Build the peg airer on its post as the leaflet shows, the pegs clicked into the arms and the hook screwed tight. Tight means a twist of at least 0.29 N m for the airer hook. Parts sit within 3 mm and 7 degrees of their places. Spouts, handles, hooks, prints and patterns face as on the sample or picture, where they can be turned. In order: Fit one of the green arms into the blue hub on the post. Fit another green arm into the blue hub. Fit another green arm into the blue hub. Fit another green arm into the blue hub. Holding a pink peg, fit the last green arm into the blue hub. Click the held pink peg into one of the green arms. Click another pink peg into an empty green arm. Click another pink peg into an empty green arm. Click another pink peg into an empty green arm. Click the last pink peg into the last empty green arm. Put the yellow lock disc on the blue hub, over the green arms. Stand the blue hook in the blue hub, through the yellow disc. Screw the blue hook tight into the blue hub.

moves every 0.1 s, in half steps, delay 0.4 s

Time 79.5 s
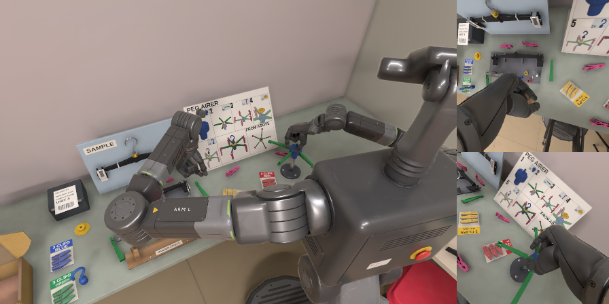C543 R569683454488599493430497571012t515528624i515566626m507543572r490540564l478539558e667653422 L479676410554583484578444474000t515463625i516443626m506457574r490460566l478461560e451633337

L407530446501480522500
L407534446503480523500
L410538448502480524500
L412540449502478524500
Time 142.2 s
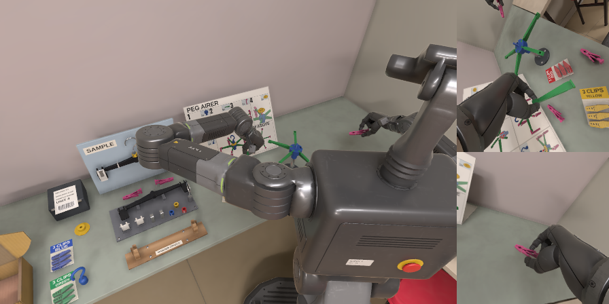C543 R648681479474594524491473596008t516530624i516562626m507544567r490542559l478541554e698656374 L525684449470593522410480462000t515464624i516444625m507455563r490457556l478458551e457620385

Re502506501 L575454506515524530500
L577456507516524528500
L581460508516526528500
L579476507514524527500
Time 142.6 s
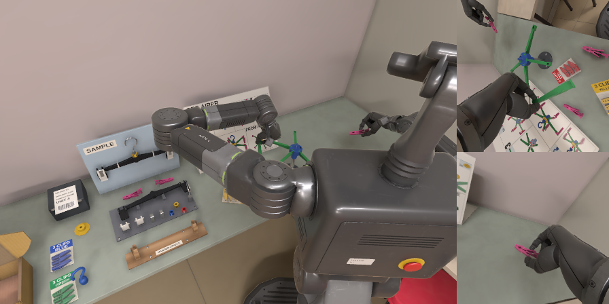C543 R648680479474593524491473596008t516530624i516562626m507544567r490542559l478541554e698655374 L538672452457583536410465474000t515464624i516444625m507455563r490457556l478458551e466615398

L580480509516524528500
L580486509516524528500
L578494508517526531500
L577500507516526528500
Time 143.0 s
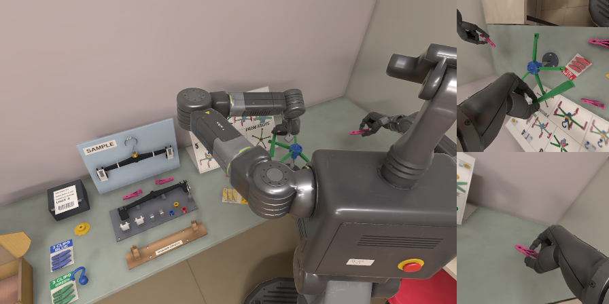C543 R648680479474593524491473596008t516530624i516563626m507544567r490542559l478541554e698656374 L551664454450571550414451483000t515464624i516444625m507455563r490457556l478458551e482608411

L574510508516526528500
L571516509516524528500
L569522508515524530500
L565528508516524528500
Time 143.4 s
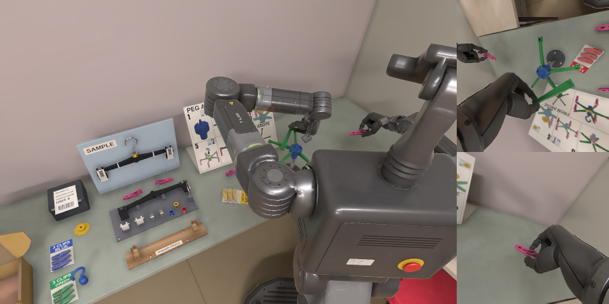C543 R648681479474594524491473596008t516530624i516562626m507544567r490542559l478541554e698656374 L568660458447552567425435492000t515464624i516444625m507455563r490457556l478458551e501605420

L559532506516526528500
L553538505516526528500
Re501500498 L546540504516526528500e567530497
L539542504515526530500e553554496
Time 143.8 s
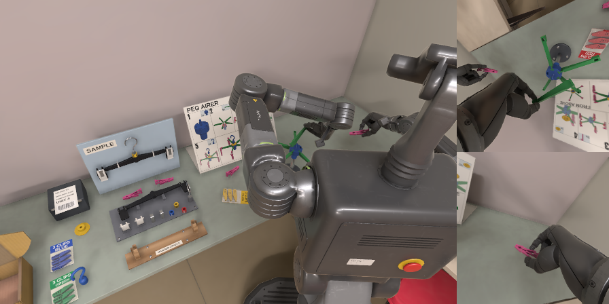C543 R648681479474594524491473596008t516530624i516562626m507544567r490541559l478541554e698656374 L583662461451534580438421496000t515464624i516444625m507455563r490457556l478458551e519605424

L535542504517526531500e535568495
L527544502515526530500e525574493
L518540501516524528500e514570492
L507532500514522524500e504556493
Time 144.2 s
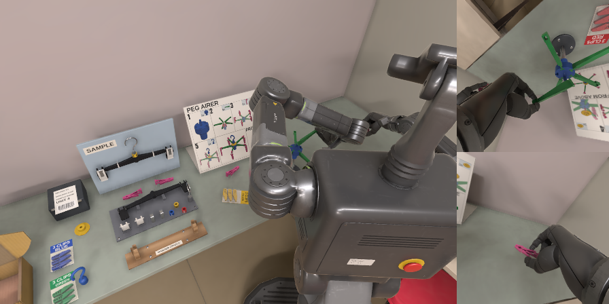C543 R648681479474594524491473596008t516530624i516562626m507544567r490542559l478541554e698656374 L594668463459519589452412497000t515464624i516444625m507455563r490457556l478458551e534609424

L504520498512516519500e497546494
L499508497507510511500e496530495
L498504499e495522497
Le494512499
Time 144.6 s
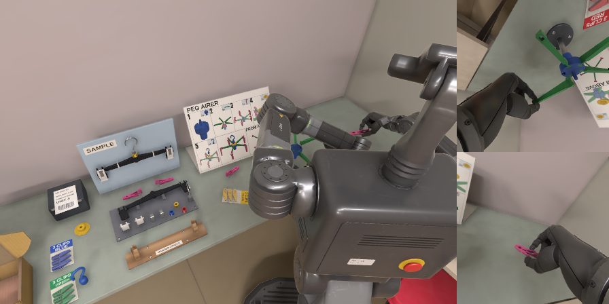C543 R648681479474593524491473596008t516530624i516562626m507544567r490542559l478541554e698656374 L601677464474500597473404493000t516464624i516444625m507455563r490457556l478458551e540622423

hold
hold
hold
L499502495499498495500
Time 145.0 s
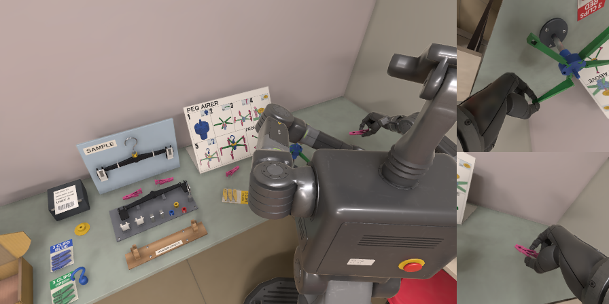C543 R648681479474593524491473596008t516530624i516562626m507544567r490542559l478541554e698656374 L602680464483493598481402490000t516464624i516444625m507455563r490457556l478458551e539629422

L501504494499496490500e496524495
L501504494499496490500
Le496524495
hold
hold
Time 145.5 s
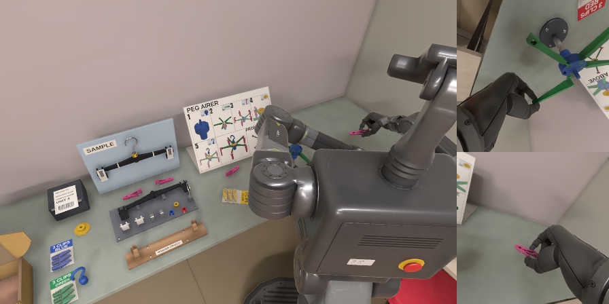C543 R648681479474593524491473596008t516530624i516562626m507544567r490542559l478541554e698656374 L602680464483493598481402490000t516464624i516444625m507455563r490457556l478458551e539630422

hold
hold
L498500499501500498500e497508498
L498500499501502498500e493516496
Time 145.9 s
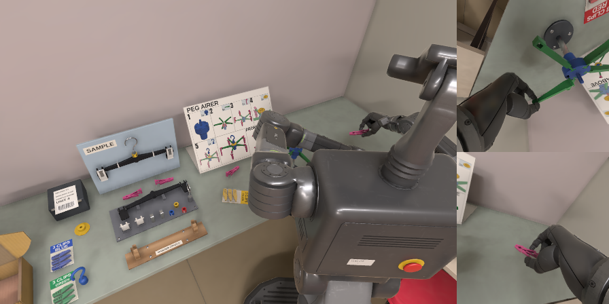C543 R648681479474594524491473596008t516530624i516562626m507544567r490542559l478541554e698656374 L603681464480495598476403490000t516464624i516444625m507455563r490457556l478458551e537634421

L497504498e494522494
L498506496e497522494
L499508497
L501506498
L500502500
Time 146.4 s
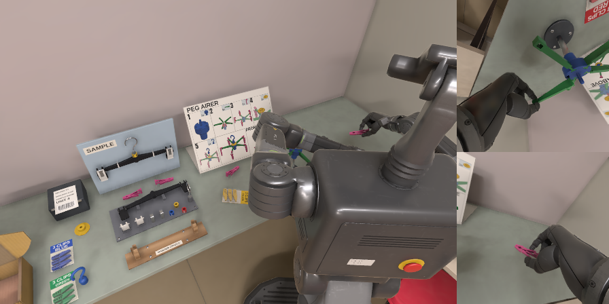C543 R648681479474593524491473596008t516530624i516562626m507544567r490542559l478541554e698656374 L603681464480495598476404490000t516464624i516444625m507455563r490457556l478458551e537636421

hold
L496500500
L496500500
L497500501
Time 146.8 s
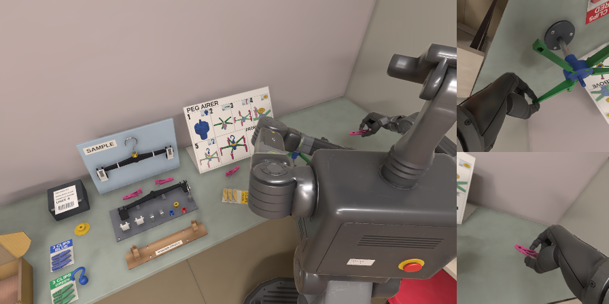C543 R648681479474593524491473596008t516530624i516562626m507544567r490542559l478541554e698656374 L603683464481495598475404490000t516464624i516444625m507455563r490457556l478458551e536639420

hold
hold
L498500499
hold
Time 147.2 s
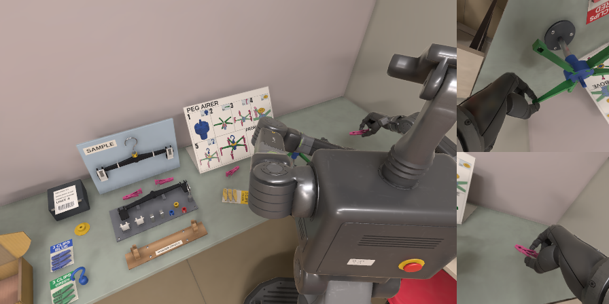C543 R648681479474594524491473596008t516530624i516562626m507544567r490542559l478541554e698656374 L603684464481495598475404490000t516464624i516444625m507455563r490457556l478458551e536639420

hold
hold
hold
L499500497501500498500
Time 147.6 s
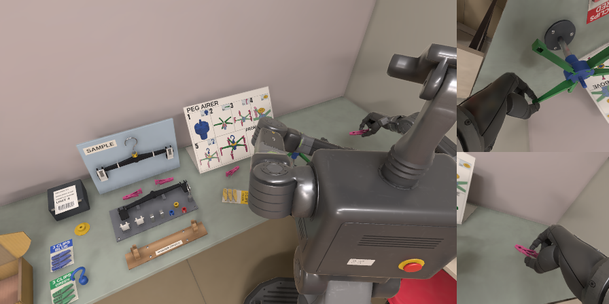C543 R648681479474593524491473596008t516530624i516562626m507544567r490542559l478541554e698656374 L603684464481495598475404490000t516464624i516444625m507455563r490457556l478458551e536639420

L500506496502502497500
L500510496502502492500
L499510497501502491500
L498510499502500489500
L498510499
L498512499501500494500
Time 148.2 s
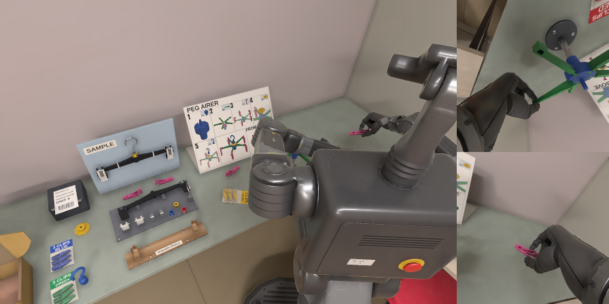C543 R648681479474593524491473596008t516530624i516562626m507544567r490542559l478541554e698656374 L603685464481494598475404489000t515464624i516444625m507455563r490457556l478458551e536640420

L499510497t505485495
L499510497
L499510497499500502500
L498510499500500504500
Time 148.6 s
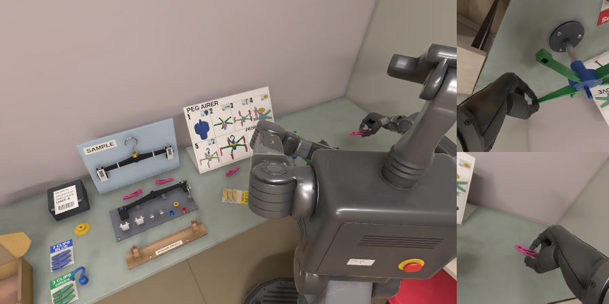C543 R648681479474594524491473596008t516530624i516562626m507544567r490542559l478541554e698656374 L603687464481494598469406489000t514464624i516444625m507455563r490457556l478458551e535642419

L498510499
L498508499501500503500
hold
hold
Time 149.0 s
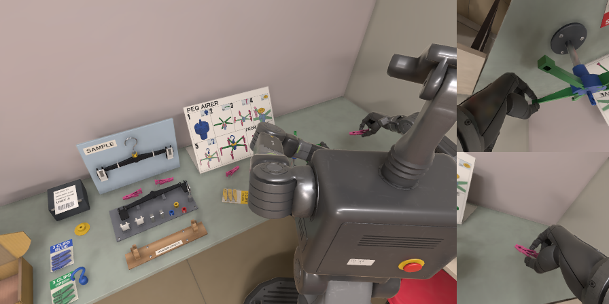C543 R648681479474594524491473596008t516530624i516562626m507544567r490542559l478541554e698656374 L604690464481495598469406489000t514464624i516444625m507455563r490457556l478458551e535643418

hold
R495494497498500492500 Lt504490497i502510496
R490490497496498484500 Lt501498499i500502499
R479488497492498474500 Lt500501500i500499500
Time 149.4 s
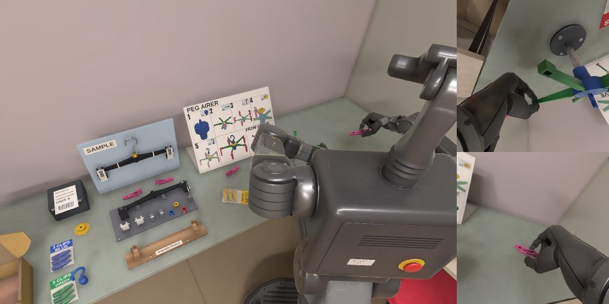C543 R648681479474594524491473596008t516530624i516562626m507544567r490542559l478541554e698656374 L604691464482494598471405489000t514464624i516444625m507455563r490457556l478458551e536644418

R466490494489498468500 L498500496t500501500i499498500
R454492492488498465500 L498500492t500501500i499498500
R447496488489496463500 L500500484t501502500i500498500e501516494
R437500484489496463500 L503498467t501506500i499493500m500500502r500501502l500501501e501532487
R431506483489498463500 L507500453m500502506r501504503l501503503e500544479
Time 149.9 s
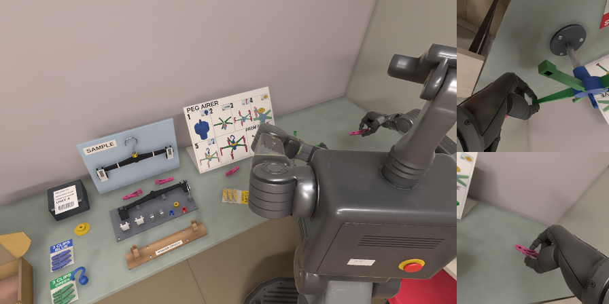C543 R647680478483596521488476596008t516530624i516562626m507544567r490542559l478541554e697655377 L604691464482494598471405489002t514466624i516443625m507455563r490457556l478458551e536644418

R427508483489498463500t500504499i500494498 L507500440504504493500m500501504r500501505l501502505e492548477
R425510482489498463500 L504504429505508487500m500501506r500501504e486542480
R423514481488498465500t500505499i501493498 L491520416504508481500t501500500m500499504r500499505l500500502
R421516480488498465500i501494499 L475538407501502482500m500499504r500501505l500500502
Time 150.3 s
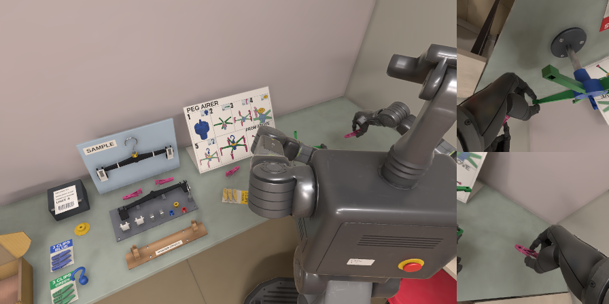C543 R640680477503599515482486597008t516530624i516562626m507544567r490542559l478541554e690654387 L604692462482494598470405489004t514467624i516441625m507455563r490457556l478458551e536647417

R423518481488496465500 L455550407497496482500m500500502
R427518483489496463500 L439552414491490483500m499500502r500500502
R433520484489496463500 L429548427486484485500r500500501l501500502
R439520485489498463500 L429542436482480487500m500500502
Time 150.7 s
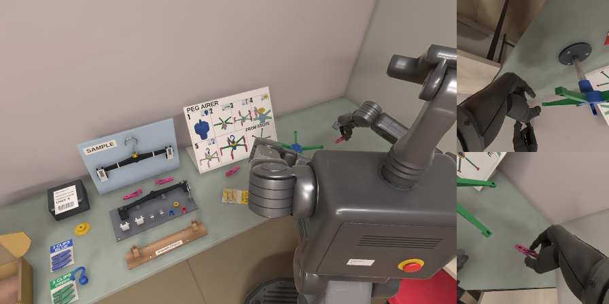C543 R625682472529595507479499598008t516530624i515562625m507544567r490541559l478541554e677654398 L605693448485493599463408488011t515472624i515435625m507456570r490459562l479461556e533655413

R450520487488498465500 L443528455481480489500
R461518491488498465500 L460516472484484491500l500500501
R475514495489498471500 L481506489491490495500
R488508497492498477500
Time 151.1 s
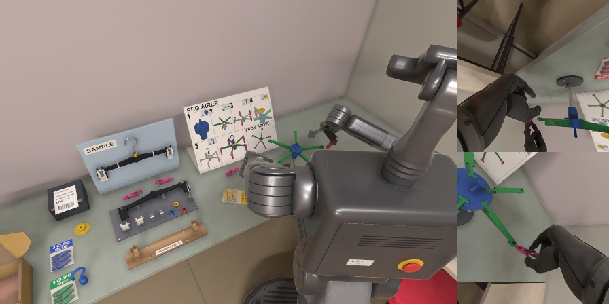C543 R612686469552586501478512597008t516530624i516562626m507544567r490542559l478541554e660654406 L595704431479501598453412491011t515472624i515435625m506456572r490460565l478461558e526665407

R495504497496498486500
hold
hold
hold
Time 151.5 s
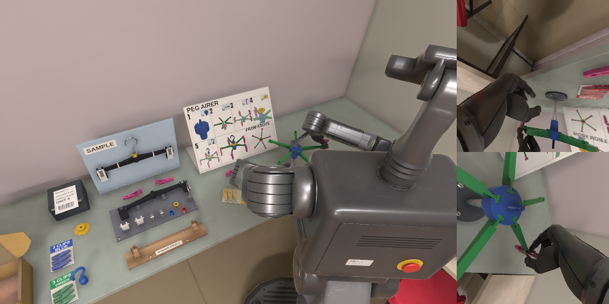C543 R605689467570571496481524595008t516530625i516562626m507544567r490542559l478541554e646652410 L586709425470512595448415494011t515472624i515435625m507456574r490460566l479461559e519669403

hold
hold
R501498498
hold
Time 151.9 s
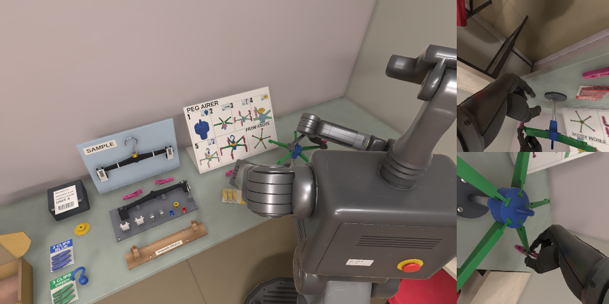C543 R605690467574567495482527595008t516530625i516562626m507544567r490542559l478541554e643651411 L586709425469512594449414494011t515472624i515435625m507456574r490460566l479461559e519669403

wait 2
R500500496
R500504496502502504500
R503508495506504506500
R503510495508504507500
R500510496
R499510497
R499510497e500498500
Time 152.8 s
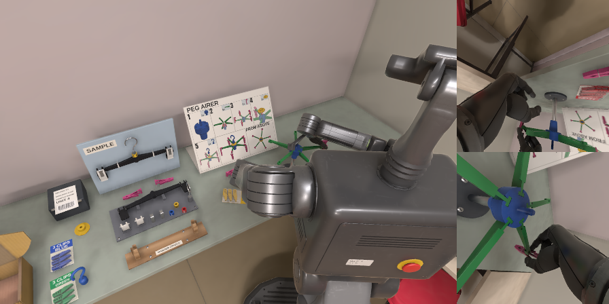C543 R605690467574567495482526595008t516530625i516562626m507544567r490542559l478541554e643652411 L586709425469512594449414494011t515472624i515435625m507456574r490460566l479461559e519669403

R499510497
R501510498
R501512498
R499510497
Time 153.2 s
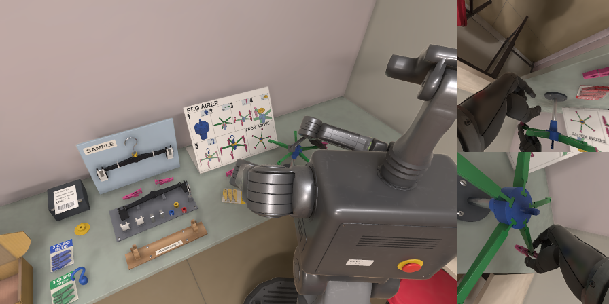C543 R605693466571570496483523596008t516530625i516562626m507544567r490541559l478541554e644654409 L586709425469512594449414494011t515472624i515435625m507456574r490460566l479461559e519669403

hold
R498502499
hold
hold
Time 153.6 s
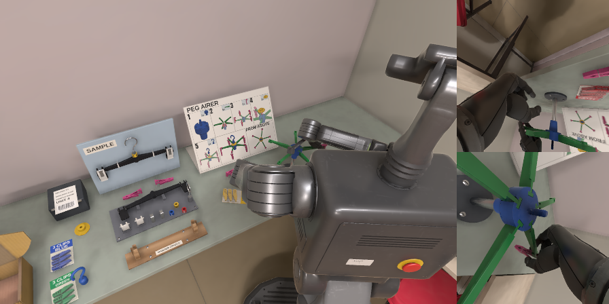C543 R605695466572570496483523596008t516530624i516562626m507544567r490542559l478541554e645654409 L586709425469512594449414494011t515472624i515435625m507456574r490460566l479461559e519669403

hold
Rt502507498i501493497
R501502498t502513496i502487495
R501508498t503519494i503481493m500500499r500501499l501500499
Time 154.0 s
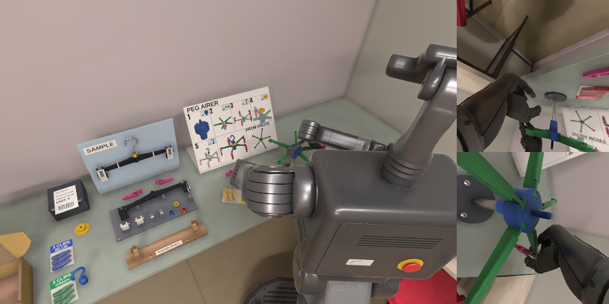C543 R605696466572570496483523596008t516530625i516562626m507544567r490542559l478541554e644654409 L586709425469512594449414494011t515472624i515435625m507456574r490460566l479461559e519669403

R499512497m500500497r499501498l500500498
R499510497t502518494l500501498
R499512497t503520493i504481492r500501498l500501498
R499512497m500501498r500501498
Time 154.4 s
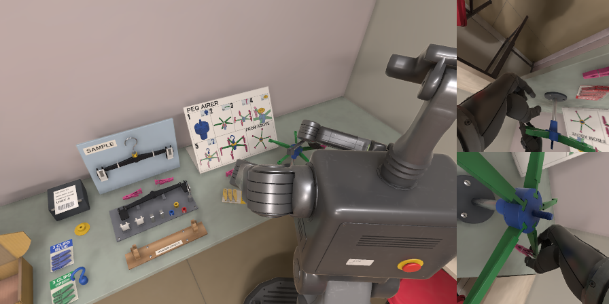C543 R605697466572570496483523596007t516531624i516561625m507544567r490542559l478541554e644654409 L586709425469512594449414494011t515472624i515435625m507456574r490460566l479461559e519669403

R499516497t503522492i503479491 L501498498
R499516497t503526490i503475489
R500520496t505530487i505472487
R500526496t505534484i506469484
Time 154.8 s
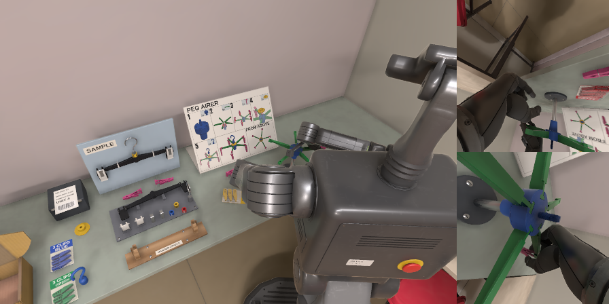C543 R604698466572570496483523596006t516531624i516560625m507544564r490543557l478542552e644655409 L586709425469512594449414494011t515472624i515435625m507456574r490460566l479461559e519669403

R501500498t506539480i508465480
hold
hold
Rt505538481
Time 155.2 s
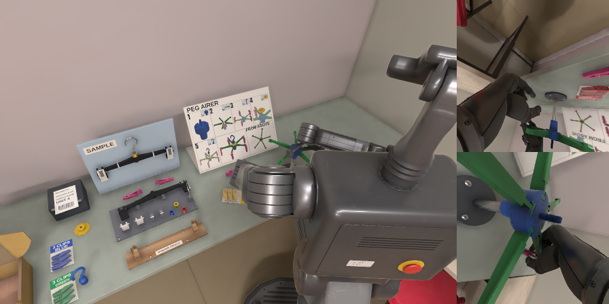C543 R604699466572570497483521596006t514531624i516559624m507545562r490543556l478542551e643655408 L586708424469512594449414494011t515472624i515435625m507456574r490460566l479461559e520668403

hold
hold
hold
hold
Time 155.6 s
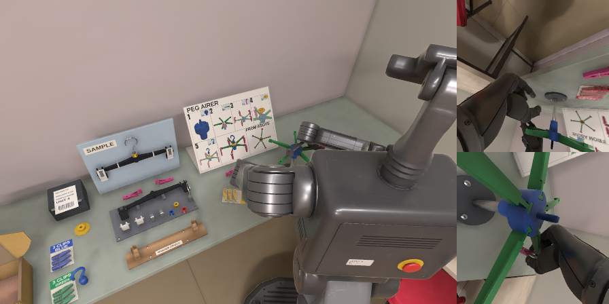C543 R605698467571570496483522596005t515532624i516559624m507545562r490543556l478542551e644655408 L586709425469512594449414494011t515472624i515435625m507456574r490460566l479461559e520669403

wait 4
R500500496t502521493i504480492 L491478499
R501498494t500499500i500499500 L479456500498500499500
R500498496i500501500 L462444499492496491500
R498498496t499499500i499501500 L447448499482494483500
R494492499t499499499i499501499 L433456503477490475500
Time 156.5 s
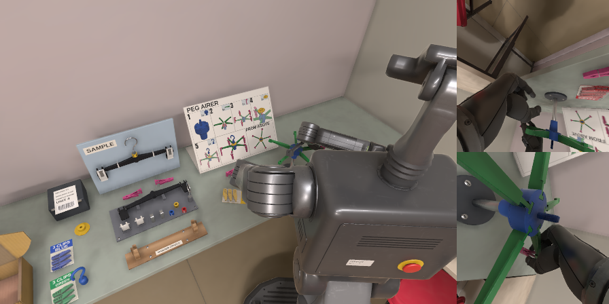C543 R605698467572570497483522596005t514532624i516559624m507545562r490543556l478542551e644655408 L586709425469512594449414494011t515472624i515435625m507456574r490460566l479461559e520669403

R489482498t500498500i500502500 L425460505476490474500
R478466499t500493500i499508500m500498503r500498503l501498502 L418466506476488474500
R468452500499500502500t501496500i500506500m500498504r500497504l501498503 L413468510478488474500
R469446498498498508500t500497500m500498507r500498506l501497504 L410470515478486474500
